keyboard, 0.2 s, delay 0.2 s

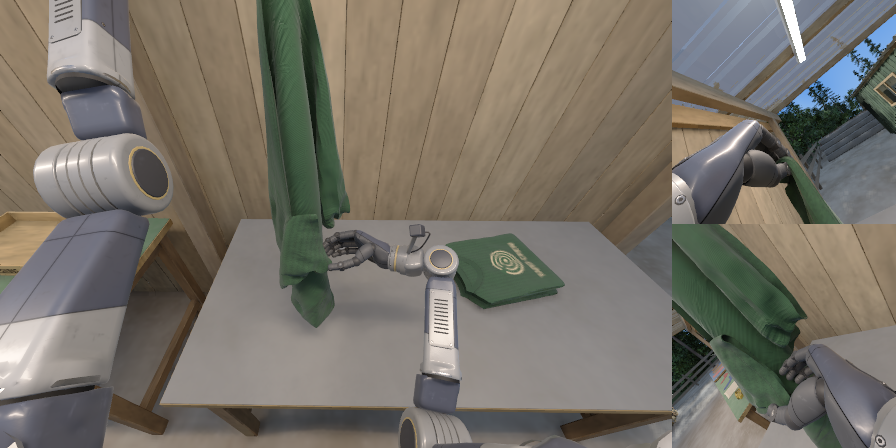R -13 445 379, -94 21 -28, -29 0 96, 45, tips 15 17 125, 21 77 125, 4 77 126, -13 78 121, -27 80 109. L -73 -47 440, 88 47 -4, -47 88 2, 0, tips 14 -42 125, 21 -52 126, 3 -49 127, -12 -47 122, -28 -48 109. Base. Head 0 42. Camera 814, 0 67 74, 100 0 0

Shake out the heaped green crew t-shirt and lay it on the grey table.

-
